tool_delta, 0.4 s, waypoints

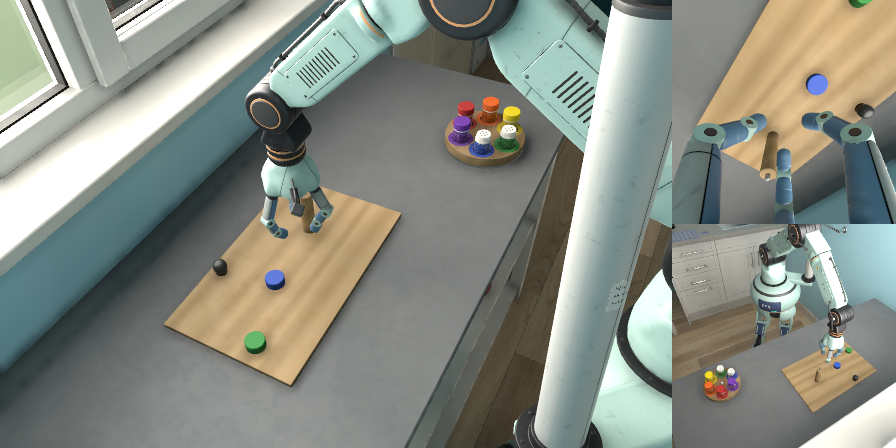R -113 737 719, 0 100 1, -94 -1 33, 46, tips 0 -31 147, 27 15 147, -27 15 146. Base. Camera 854, -5 72 69, 100 6 0

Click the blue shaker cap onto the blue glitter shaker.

R559529543500500509500i500500500m500500500 B500500500
